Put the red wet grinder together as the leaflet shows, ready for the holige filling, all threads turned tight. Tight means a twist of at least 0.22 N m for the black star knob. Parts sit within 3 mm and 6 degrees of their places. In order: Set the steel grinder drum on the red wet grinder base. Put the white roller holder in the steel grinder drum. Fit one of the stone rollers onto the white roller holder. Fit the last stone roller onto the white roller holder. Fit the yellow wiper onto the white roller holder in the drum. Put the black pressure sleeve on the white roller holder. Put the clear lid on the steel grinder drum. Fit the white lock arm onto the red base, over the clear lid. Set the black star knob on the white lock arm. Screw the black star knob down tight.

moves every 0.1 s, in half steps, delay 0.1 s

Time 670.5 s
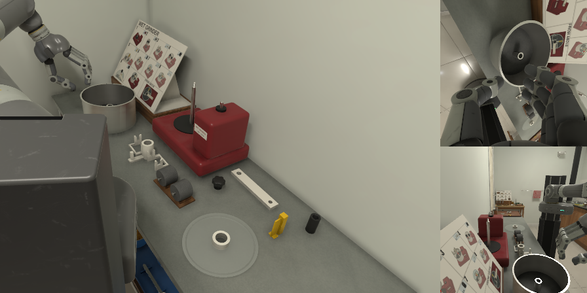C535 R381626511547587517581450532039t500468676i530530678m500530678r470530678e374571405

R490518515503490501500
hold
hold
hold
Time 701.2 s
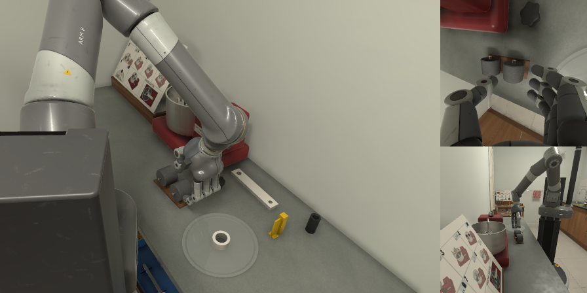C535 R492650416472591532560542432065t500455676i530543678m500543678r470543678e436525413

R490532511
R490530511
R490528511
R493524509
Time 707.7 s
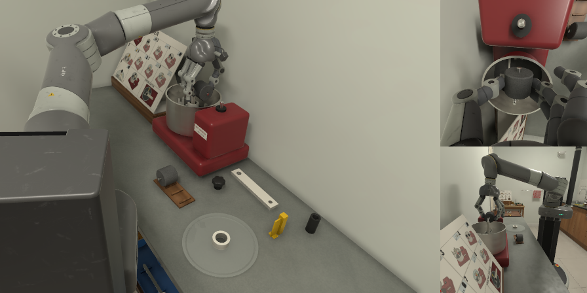C535 R497610495508600506422510438051t500471674i530590673m500546679r470548678e419567430

Ri500494505
Ri500497503
Ri500508497
Ri500514493
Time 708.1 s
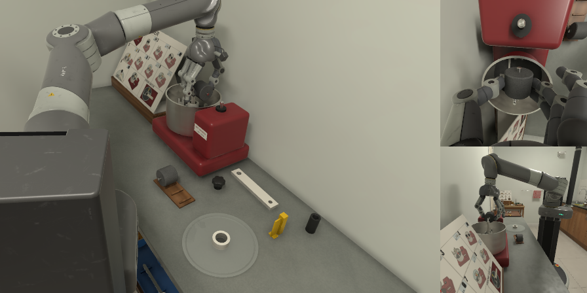C535 R497610495508600506422510438051t500471674i530594673m500546679r470547678e419567430

Ri500513494
Ri500508496
Ri500506498
Ri500505498
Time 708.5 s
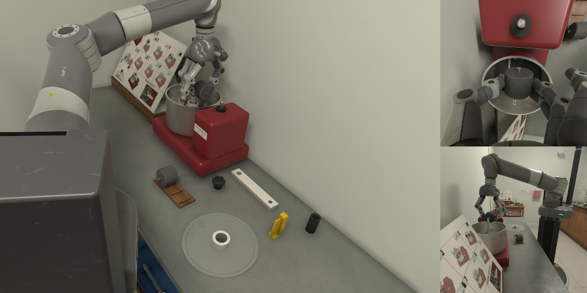C535 R497610495508600506422510438051t500471674i530608666m500546679r470547678e419567430

Ri500505498
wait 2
R500510500
R503524501502502496500
R504532502
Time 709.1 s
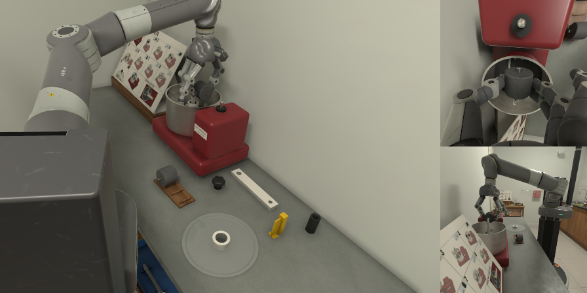C535 R498612495508599506422510438051t500471674i530613664m500546679r470547678e418569430

R499534503502500496500
R500538500e490538503
R499542498
R502538499
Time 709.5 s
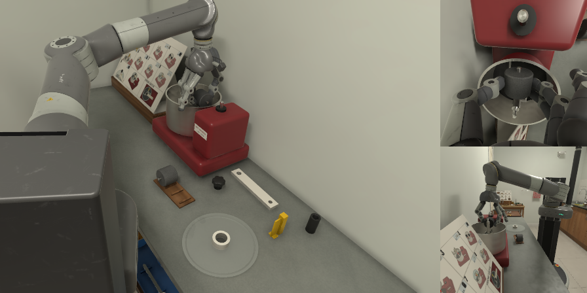C535 R498619496510599508422513439051t500471674i530613664m500546679r470547678e416575430

R502532499
R499526498
R497524499
R500520500
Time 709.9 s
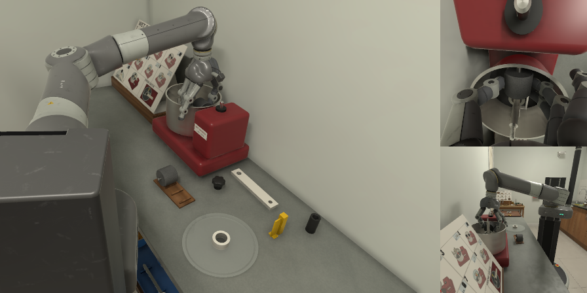C535 R498628496510599508422513439051t500471674i530613664m500546679r470547678e415582431

R502518499
R499518498
R499518498
R499518498
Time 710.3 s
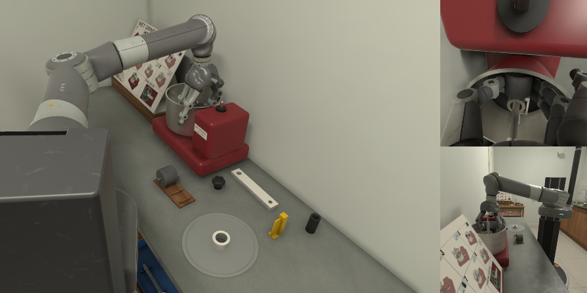C535 R498633496510599508422513439051t500471674i530613664m500546679r470547678e415585431

R501516497
R499508498
hold
hold
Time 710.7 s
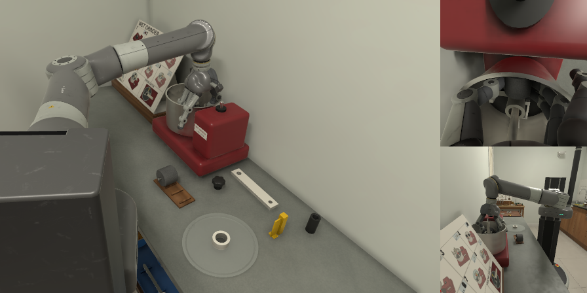C535 R498636496510599507422513439051t500471674i530613664m500546679r470547678e414586431

hold
Rt500501500i500505497m500510500
Rt500501500m500516500
Rt500501500i500505497m500517500
R500500496501500502500i500505496m500515498r500499500
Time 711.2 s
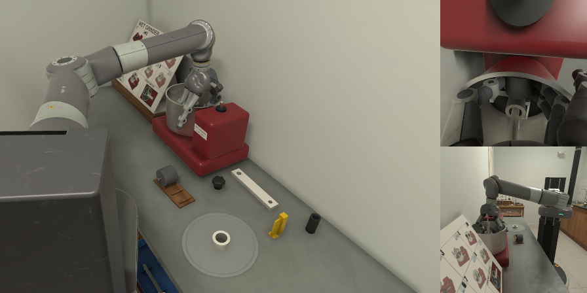C535 R498636496511599507422513439057t500472674i530617662m500552680r470548678e414586431

Rt500499500i500505496r500498500
Rm500505497r500497500
hold
hold
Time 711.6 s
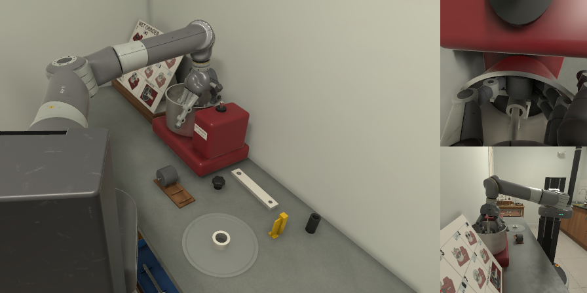C535 R498636496511599508421513440059t500471674i530622658m500554679r470547678e414586431

hold
R501474495t500497502i500467519m500497499r500500501
R501446495i500456520m500490499e505468501
R501416495
R500406500i500477505m500495500r500500499
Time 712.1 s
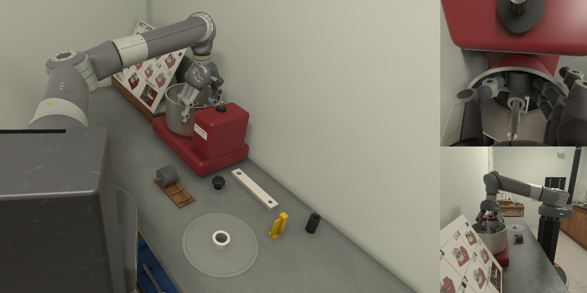C535 R498627495511599507421513440056t500469676i530590676m500549678r470547679e415583431

R498404497498496501500i500485501m500497500r500500499
R496406486498488501500t500502499i500499500m500500501r500499499
R485436460499472503500t500486499i500467500m500498500r500497500
R473474432498456504500t500486500i500470500
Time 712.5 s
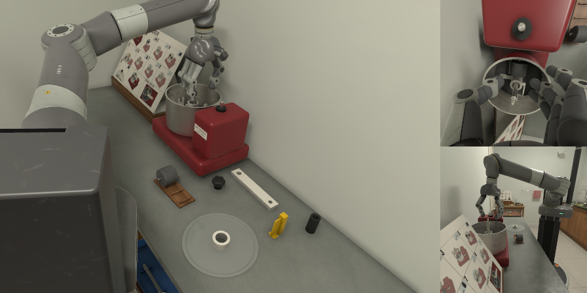C535 R496606491508599509429512431054t500467676i530570678m500545678r470546678e414563428

R463506415495444503500e440452459
R459526405492436502500e439456453
R460542403492434502500
R461550404492432502500
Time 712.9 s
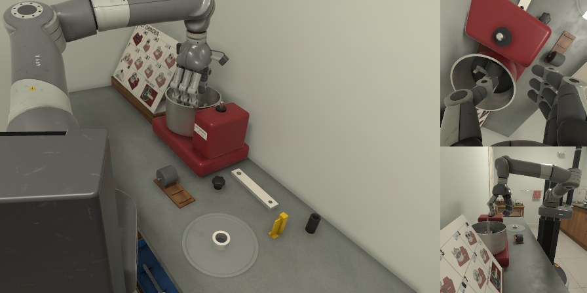C535 R488611471502600508468508406065t500455676i530544678m500544678r470544678e401553418

R462558409491432501500
R464564412490432499500
R465570418490434499500
R468572424492436498500
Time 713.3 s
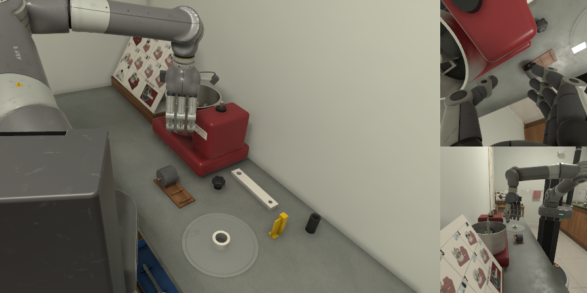C535 R481623454500600504513504401066t500455676i530544678m500544678r470544678e393546410

R474568437495444499500e474494476
R479564450495450499500
R485558463493458497500
R490550471496466498500
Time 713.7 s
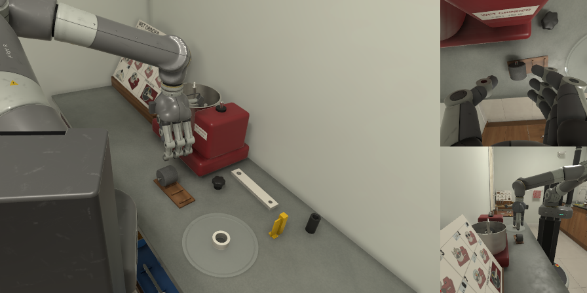C535 R475638441500600500553500415066t500455676i530544678m500544678r470544678e388544404

R494540483497478499500
R497530490497486499500
R500516496
R499504498
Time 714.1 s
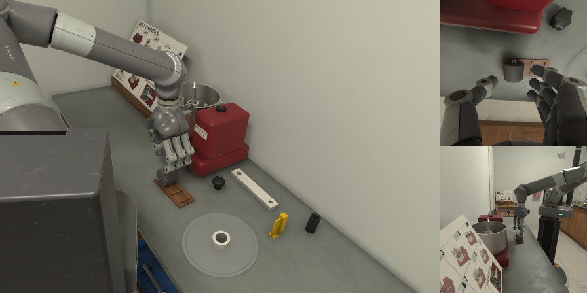C535 R474646437501600498566497425066t500455676i530544678m500544678r470544678e386545404

hold
hold
hold
R502520499
R502538499502500499500
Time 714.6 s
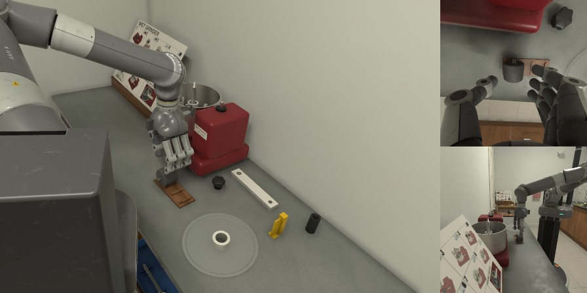C535 R474646437501600498566497425066t500455676i530544678m500544678r470544678e386545404

R502540499
R500534500
R501534497
R502532499
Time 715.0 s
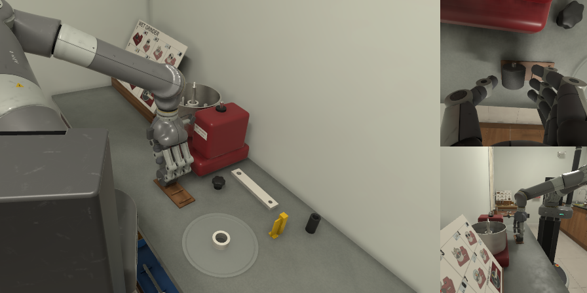C535 R474655437502600498566497425066t500455676i530544678m500544678r470544678e387551407

R500526500
R500518500
R499510498
hold
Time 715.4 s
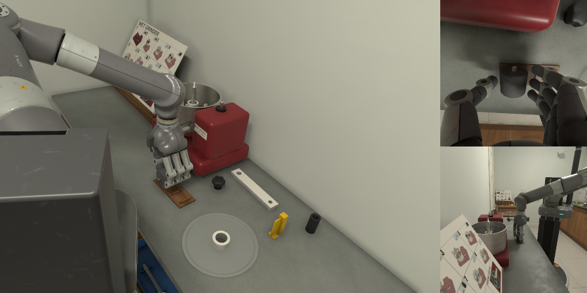C535 R474660437502600498566498425066t500455676i530544678m500544678r470544678e387554409

hold
hold
Rt500505500i500495500m500495500r500495500
hold
Rt500505500i500495500m500495500r500495500
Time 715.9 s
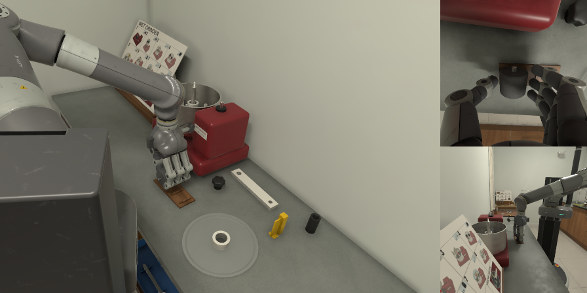C535 R474661436502600498566498425062t500456676i530542678m500542678r470542678e387554409

Rt500505500i500495500m500495500r500495500
Rt500505500i500495500m500495500r500495500
Rt500501500i500495500m500500501r500495500
Ri500500501m500501500r500495500
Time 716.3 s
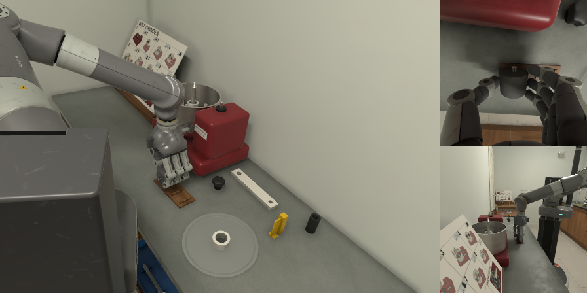C535 R474661436502600498566498425056t500460676i530536678m500538678r470535678e387554409

Ri500501500r500495500
Rt500513497i500494499m500493499r500495499
Rt500525493i500488497m500487497r500490497
Rt500533489i500483496m500482496r500485496
hold
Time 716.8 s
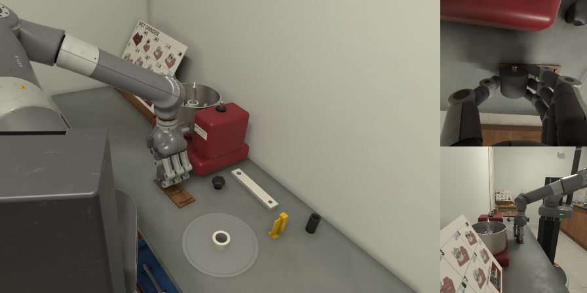C535 R474661437502600498566498425052t500463675i530536678m500538678r470531677e387554409

Rt500531490i500482496m500481496
Ri500481495m500480495r500494498
Rr500496499
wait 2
R503474501e498490492
R502446503500504500500e497474483
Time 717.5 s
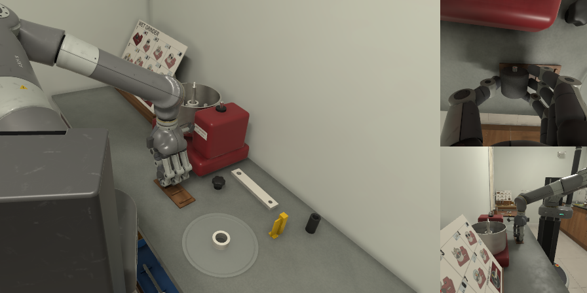C535 R474660436502600498566497425051t500464675i530536678m500538678r470526676e386553408

R498426513500518500500e499468482
R499414526501532502500e501472486
R501408544502540503500
R501406553504546502500
